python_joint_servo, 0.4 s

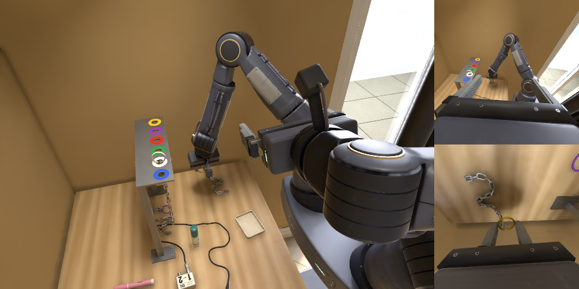R joints 39 38 0 115 -98 34 142, 331 -500 840, 0 -42 -91, 100 -2 1, 38. L joints -19 -1 -1 96 52 83 101, 315 14 1381, -17 -93 -33, -98 14 12, 110. Torso joints 578. Base. Camera 525 344 1645, -23 -75 -63, -95 32 -4
right.servo_j([0.686, 0.657, -0.001, 2.012, -1.710, 0.585, 2.470])
right.gripper.move(0.038)
left.servo_j([-0.326, -0.016, -0.021, 1.669, 0.900, 1.455, 1.761])
left.gripper.move(0.110)
torso.move(0.578)
base.move(0.000, 0.000, 0.000)

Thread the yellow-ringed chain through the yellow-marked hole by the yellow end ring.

right.servo_j([0.680, 0.295, 0.048, 2.114, -1.375, 0.560, 1.874])
right.gripper.move(0.000)
